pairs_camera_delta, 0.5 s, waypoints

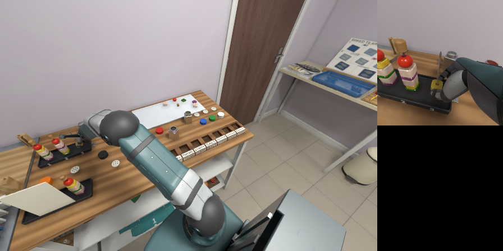R -605 97 784, -54 73 43, -35 -65 67, 14, tips 15 27 124, 16 67 125, 6 45 63. Base. Head -42 44. Camera 1521, 0 -72 -69

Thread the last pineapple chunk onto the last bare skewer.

position x=+0 y=+16 z=+16 rotation rx=+0.1 ry=-0.2 rz=+0.2 grip=+5 thumb thumb_x=+0 thumb_y=-5 thumb_z=+0 index index_x=+0 index_y=+5 index_z=+0 middle middle_x=+0 middle_y=+0 middle_z=+0 | base forward=+0 left=+0 turn_left=+0.0
